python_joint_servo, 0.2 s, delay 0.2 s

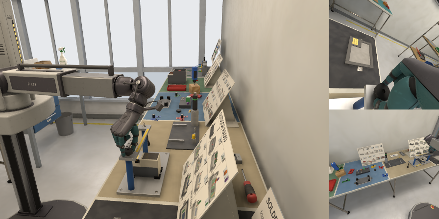R joints 14 91 212 -36 -102 106, 674 -271 169, 1 -1 -100, -55 -83 0, 9, tips 15 26 121, 15 67 123, 7 32 70, -8 29 64, -17 31 57. Torso joints 678. Base. Camera 914 -994 587, -14 93 -34, 99 13 -3
arm.servo_j([0.247, 1.587, 0.212, -0.621, -1.774, 1.846])
arm.gripper.move(0.009)
arm.move_thumb(0.015, 0.026, 0.121)
arm.move_index(0.015, 0.067, 0.123)
arm.move_middle(0.007, 0.032, 0.070)
arm.move_ring(-0.008, 0.029, 0.064)
arm.move_little(-0.017, 0.031, 0.057)
torso.move(0.678)
base.move(0.000, 0.000, 0.000)

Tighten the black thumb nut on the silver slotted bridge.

arm.servo_j([0.248, 1.586, 0.214, -0.620, -1.780, 1.855])
arm.gripper.move(0.000)
arm.move_thumb(0.017, 0.038, 0.118)
arm.move_index(0.017, 0.055, 0.120)
arm.move_middle(0.007, 0.032, 0.071)
arm.move_ring(-0.008, 0.029, 0.063)
arm.move_little(-0.017, 0.031, 0.058)
